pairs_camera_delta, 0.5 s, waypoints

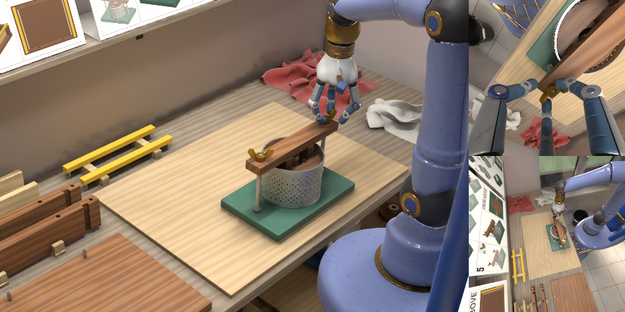R 214 -92 1617, -3 83 55, -85 -32 42, 34, tips 0 -25 146, 22 12 147, -22 12 147. Base. Camera 1020, 3 -83 -56

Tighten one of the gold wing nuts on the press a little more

position x=-4 y=+2 z=-4 rotation rx=-1.0 ry=+27.4 rz=+18.5 grip=+1 thumb thumb_x=+0 thumb_y=+0 thumb_z=+0 index index_x=+0 index_y=+1 index_z=+0 middle middle_x=+0 middle_y=+0 middle_z=+0 | base forward=+0 left=+0 turn_left=+0.0
